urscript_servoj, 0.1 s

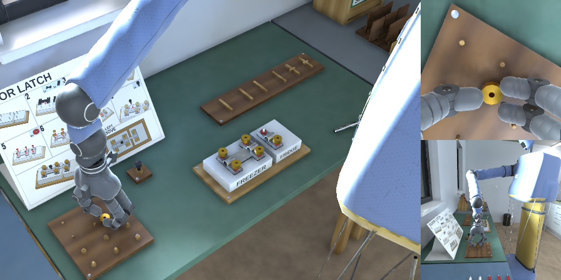R joints 80 -2 -117 79 -62 -5 -13, 683 195 28, 0 1 -100, -100 -10 0, 16, tips 0 -20 159, 15 19 160, -15 19 160. Torso joints 877. Base. Camera 48 766 1111, 36 -61 -71, -86 -52 1
servoj([1.4025, -0.0423, -2.0465, 1.3832, -1.0770, -0.0817, -0.2214])
rq_move(229)
set_thumb([0.000, -0.020, 0.159])
set_index([0.015, 0.019, 0.160])
set_middle([-0.015, 0.019, 0.160])
set_torso([0.877])
set_base([0.000, 0.000, 0.0000])

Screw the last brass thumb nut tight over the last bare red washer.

rq_move(240)
set_thumb([0.000, -0.017, 0.159])
set_index([0.015, 0.014, 0.160])
set_middle([-0.015, 0.014, 0.160])
